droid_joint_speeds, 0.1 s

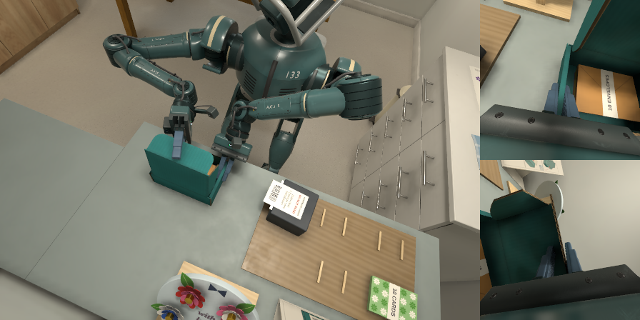R joints 85 61 -81 137 5 -54 -6, 502 -127 190, 93 37 0, 0 0 100, 21. L joints 130 1 -120 117 70 -66 122, 438 -26 42, 71 0 -70, 0 -100 0, 9. Torso joints 261. Base. Camera 741 75 741, -47 -9 -88, -37 93 10

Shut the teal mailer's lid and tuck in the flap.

[0.86, 0.11, 0.10, 0.18, 2.14, -0.27, -0.57, 0.69, 0.01, 0.00, 0.01, 0.01, 0.00, -0.01, 0.01, 1.00, 0.000, 0.000, 0.000, 0.00]
